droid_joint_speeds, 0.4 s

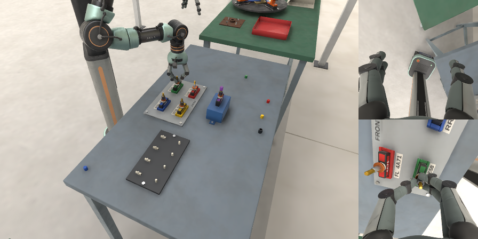R joints -37 18 124 14 -86 -144, 224 -291 887, 0 0 -100, -90 43 0, 4, tips 0 -11 144, 12 8 145, -12 12 146. L joints 19 4 93 4 -111 108, 509 258 994, 0 0 -100, 31 -95 0, 126, tips 0 75 145, 12 -74 147, -12 -74 147. Torso joints 885. Base. Camera -73 -1148 1512, 24 67 -70, 94 -34 0

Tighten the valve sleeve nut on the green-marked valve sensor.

[-0.01, 0.02, 0.01, 0.01, -0.01, 2.12, 1.00, 0.000, 0.000, 0.000, 0.000, 0.000, 0.000, 0.000, -0.004, -0.002, 0.00, 0.00, 0.00, 0.00, 0.00, 0.00, 0.00, 0.000, 0.000, 0.000, 0.000, 0.000, 0.000, 0.000, 0.000, 0.000, 0.000, 0.000, 0.000, 0.000]
